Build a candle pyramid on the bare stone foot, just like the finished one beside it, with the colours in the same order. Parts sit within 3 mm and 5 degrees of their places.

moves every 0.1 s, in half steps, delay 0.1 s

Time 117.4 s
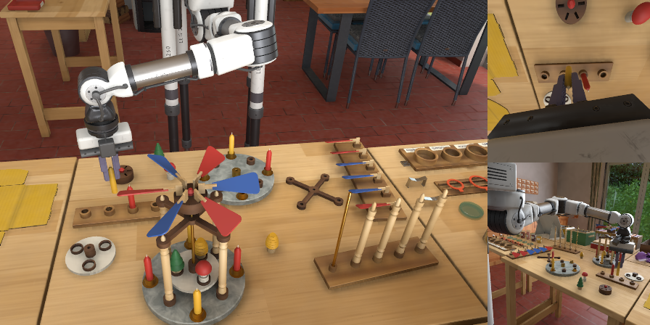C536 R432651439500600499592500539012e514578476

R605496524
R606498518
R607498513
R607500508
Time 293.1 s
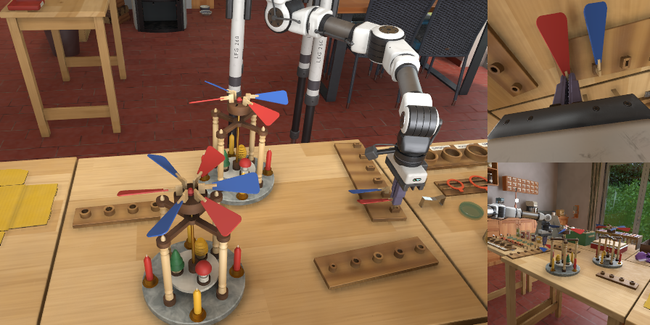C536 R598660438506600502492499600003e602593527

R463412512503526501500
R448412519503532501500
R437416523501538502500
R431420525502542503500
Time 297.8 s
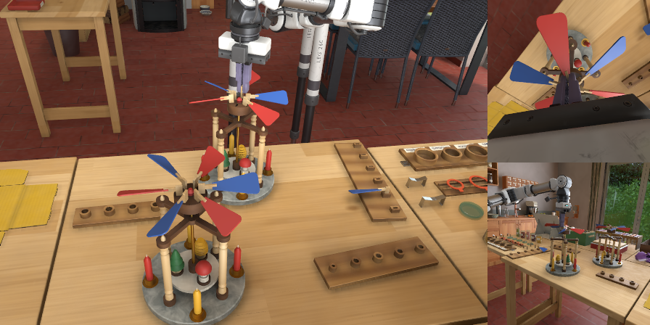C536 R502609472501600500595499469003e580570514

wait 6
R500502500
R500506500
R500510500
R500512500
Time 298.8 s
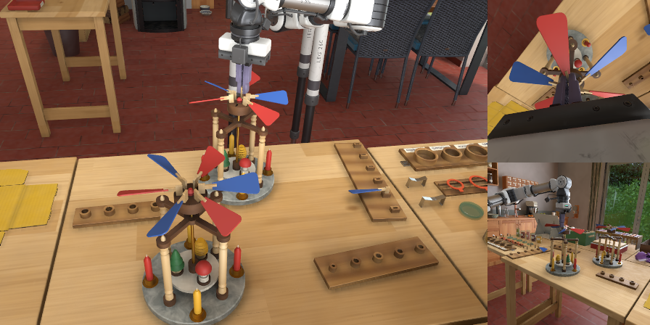C536 R502611472501600500595499469003e580570514

R501512502
R501512502
R500508500
R500504500
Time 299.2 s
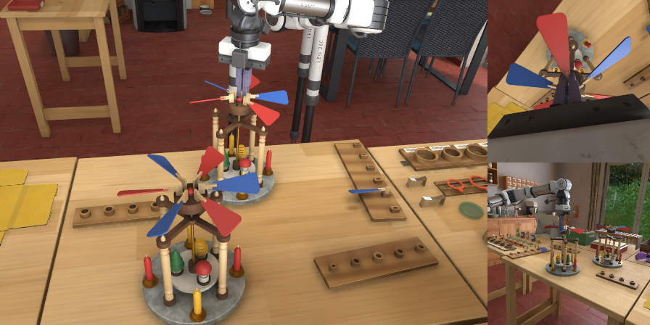C536 R502613473501600500595500469003e581571514

hold
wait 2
R500500500500500500510
R500500500500500500509
hold
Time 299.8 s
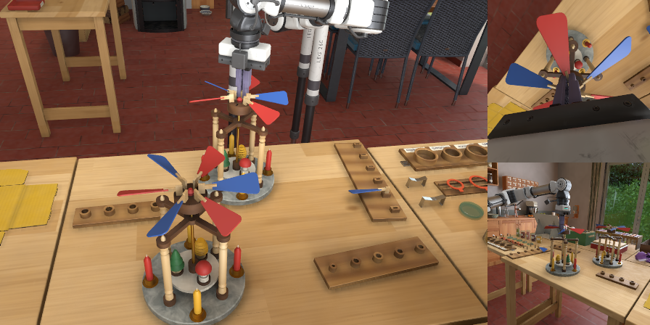C536 R502613473501600500595500469008e581572514

hold
R500488500
R500464500
R511454498500496500500
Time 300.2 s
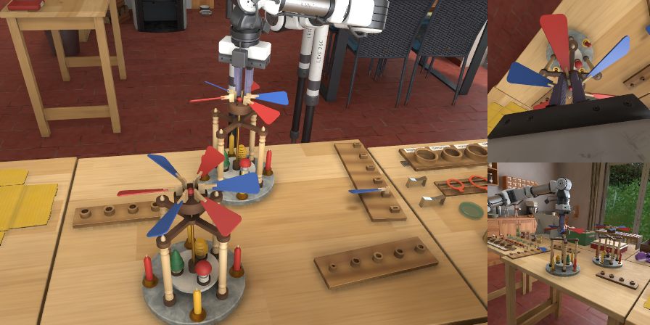C536 R502610473501600500595499469012e580570514

R527460495500490500500
R556470488500482500508
R581480482502472499500
R596490480502462499500
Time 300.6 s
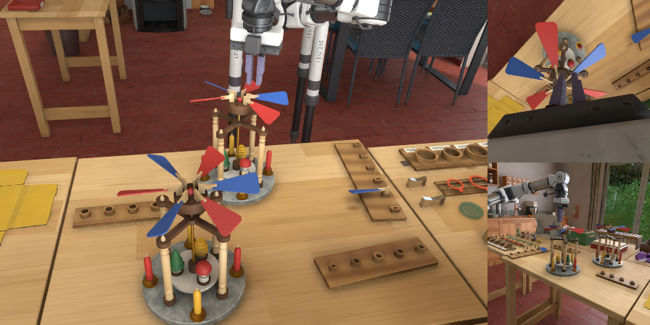C536 R513603470501600501598499482016e586567519

R602496478499456498500
R604504477499450498500
R602512478501446497500
R600524479501444497500
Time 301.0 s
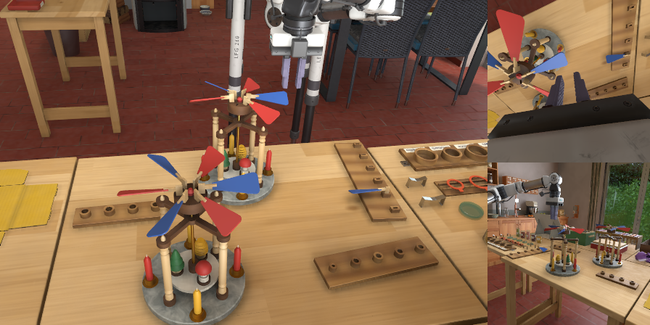C536 R535603465502600501598498519020e596567527

R598534479498442497500
R593544479498440497500
R590552481499438498500
R585560482499438498500
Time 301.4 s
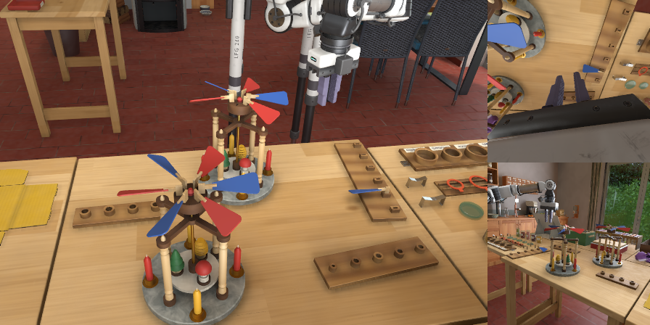C536 R556613461503600502580497560020e604570534

R581566482498440497500
R576572483498440497500
R574574482496440498500
R572576483496444498500
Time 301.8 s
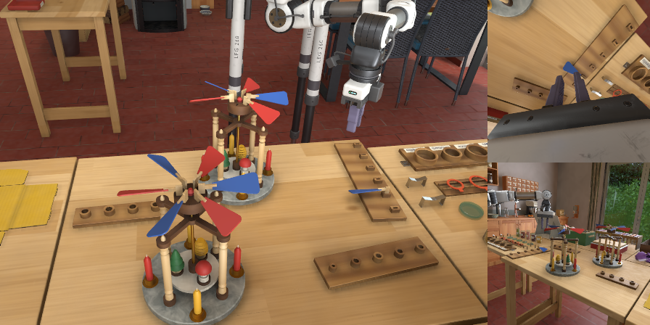C536 R573628457504600502545497589020e609576538

R569578485498446497500
R569580485498450497500
R569580485496454498500
R564576488497460499500
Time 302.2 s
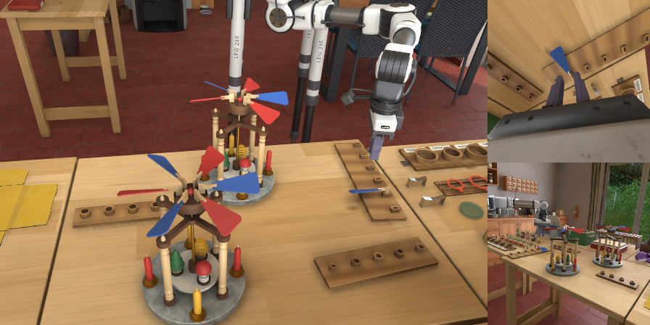C536 R588646454506600502508498600020e611584540

R553572490497468499500
R538562493499478498500
R521546496499488498500
R508528497499494498500
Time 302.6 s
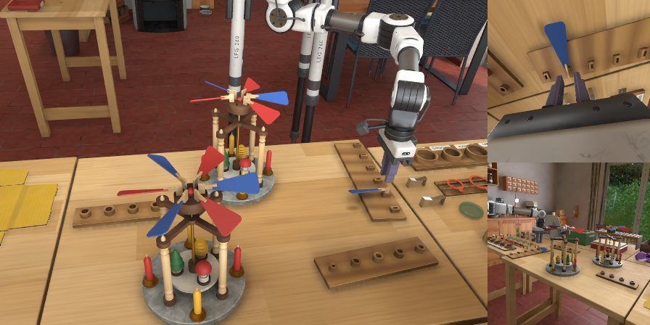C536 R596659452506600502490498599020e612591540

hold
hold
hold
hold
R502512499
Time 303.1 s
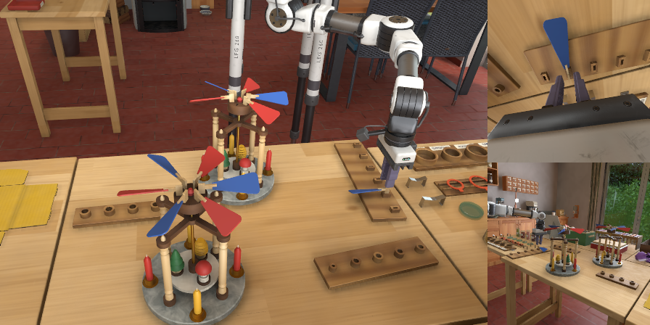C536 R597660452506600502489499599020e612592540

R502524499498502501500
R500530500
R501528502
R501520502
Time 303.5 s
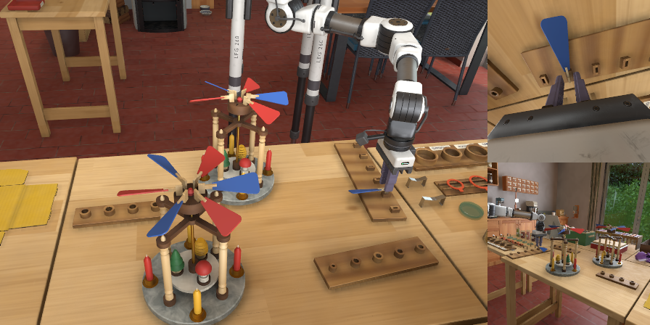C536 R597665452506600501490499599020e612595540

R502512499500500500480
R502506499
R500504500
hold
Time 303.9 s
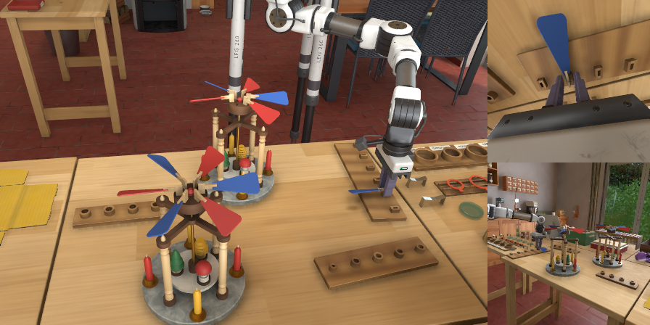C536 R597668452506600501490499599020e612596540

hold
hold
hold
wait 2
R500482500
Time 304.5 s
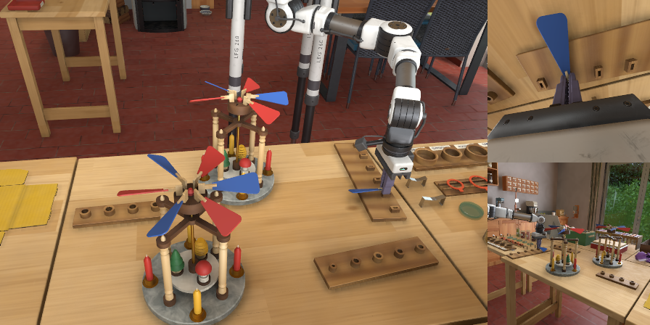C536 R597668452506600501490499599003e612596540

R497462499
R487440501500494500500
R473428503500490500500
R454420503498486501500
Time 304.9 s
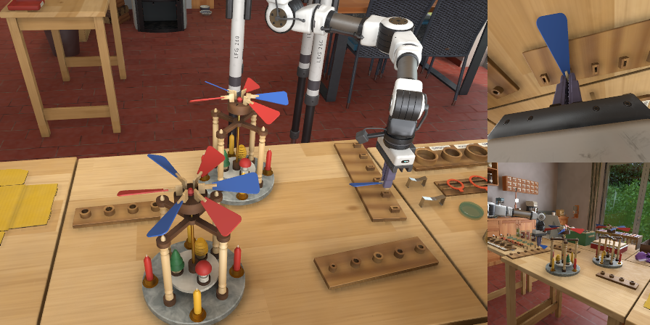C536 R595658452506600501487500599003e612589540

R438418506499482503500
R429420507499478503500
R426422506498476501500
R426426506498474501500
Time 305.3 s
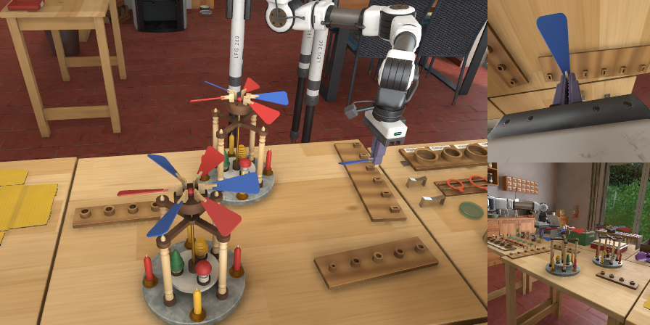C536 R582641454505600501472501596003e609580539

R422428507499472503500
R420428508498470504500
R422428507497470502500
R422428507498470501500
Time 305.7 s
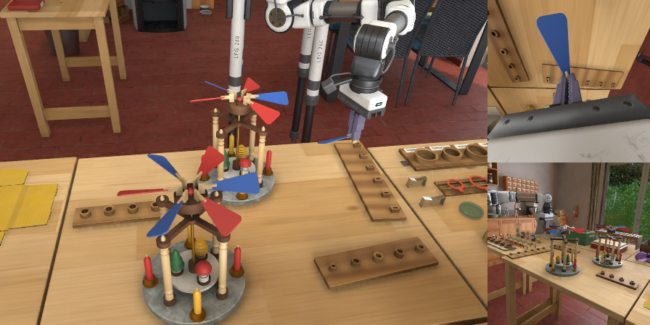C536 R565625455503600500452502588003e605571535

R422428507499468503500
R422428507498468504500
R420428508498468504500
R418432509498468504500
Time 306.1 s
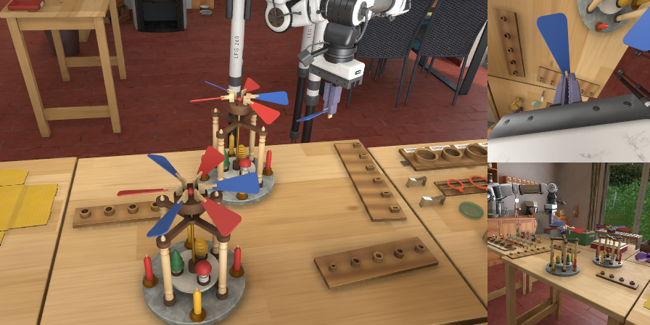C536 R548609457502600499433503574003e597561531

R417434507499470503500
R413440508499470503500
R407448509498472504500e451484467
R402466510498474504500e451504460
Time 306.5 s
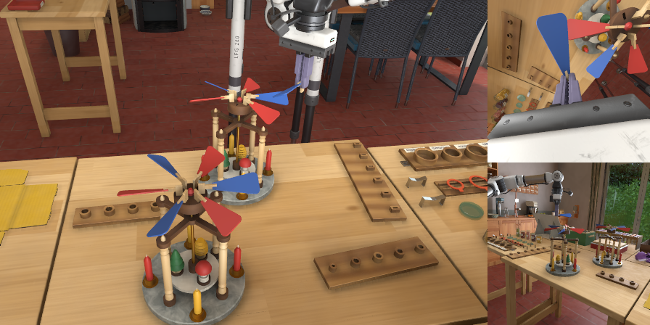C536 R529595458501600498417502556003e586554526

R401486508499474503500e448500462
R404514509498476501500e452498469
R411538509498478501500
R429558507499482503500
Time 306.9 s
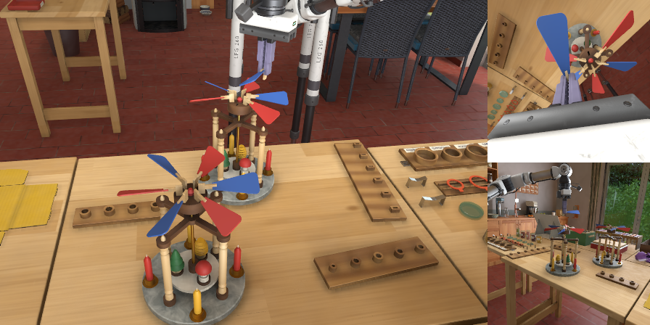C536 R508594461500600496408501540003e576555518

R448564504499486503500e483534473
R471556502499492503500e496548474
R488540500501496502500e502536485
R498520501500498500500e503516493
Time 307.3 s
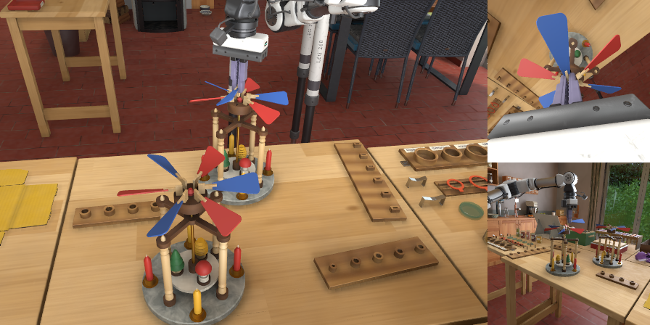C536 R498607461499600497405500532003e574562513

R500506500
hold
hold
hold
